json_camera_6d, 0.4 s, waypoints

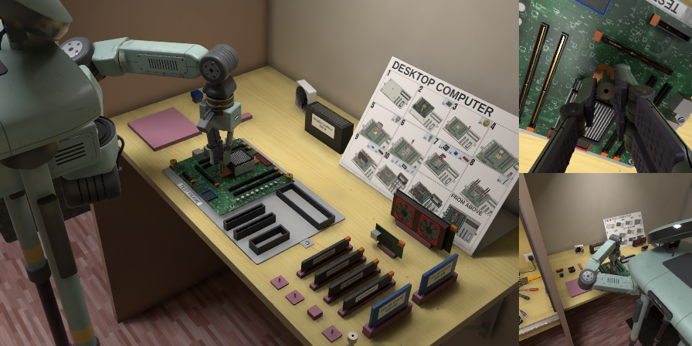R -91 -41 1453, -1 80 60, -88 -29 37, 15. Base. Camera 1761, 0 -80 -60
{"arm": {"position": [-0.091, -0.041, 1.453], "rotation": [-0.467, 0.526, -0.711, -0.884, -0.289, 0.368], "gripper": 0.015}, "base": [0.000, 0.000, 0.000]}

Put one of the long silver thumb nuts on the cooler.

{"arm": {"position": [-0.092, -0.041, 1.453], "rotation": [-0.989, 0.085, -0.119, -0.146, -0.598, 0.788], "gripper": 0.026}, "base": [0.000, 0.000, 0.000]}
